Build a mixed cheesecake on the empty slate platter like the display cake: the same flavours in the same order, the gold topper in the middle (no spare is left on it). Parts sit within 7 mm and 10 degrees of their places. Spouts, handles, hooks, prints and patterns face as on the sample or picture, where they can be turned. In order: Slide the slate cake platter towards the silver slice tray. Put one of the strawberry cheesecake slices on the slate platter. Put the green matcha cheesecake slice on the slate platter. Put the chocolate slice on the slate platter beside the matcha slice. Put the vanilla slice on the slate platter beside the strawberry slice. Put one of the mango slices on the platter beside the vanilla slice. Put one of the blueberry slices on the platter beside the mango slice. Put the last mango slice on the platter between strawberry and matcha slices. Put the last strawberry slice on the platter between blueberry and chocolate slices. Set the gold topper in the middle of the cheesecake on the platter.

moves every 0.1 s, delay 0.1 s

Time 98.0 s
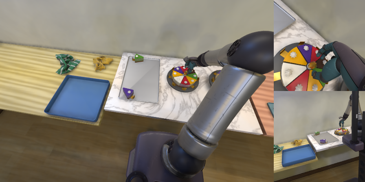C558 R593654393500600500507500600044t515518624i524576625m506576625r490541565l479539559e569545303

R517471469
R514484473
hold
hold
R501499497
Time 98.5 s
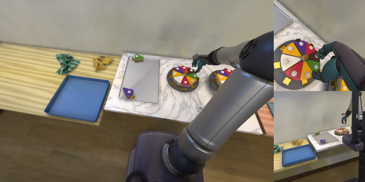C558 R598643384500600500507500600044t515517624i524576625m506576625r490540566l479539560e567539293

hold
hold
hold
hold
R500499499
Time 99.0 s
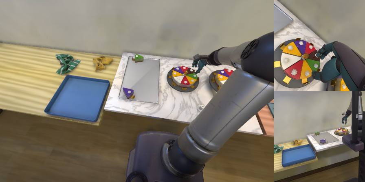C558 R598642383500600500507500600044t515517624i524576625m506576625r490540566l479539560e567539292

hold
hold
hold
hold
hold
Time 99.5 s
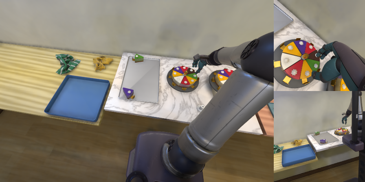C558 R598642383500600500507500600044t515517624i524576625m506576625r490540566l479539560e567539292

done
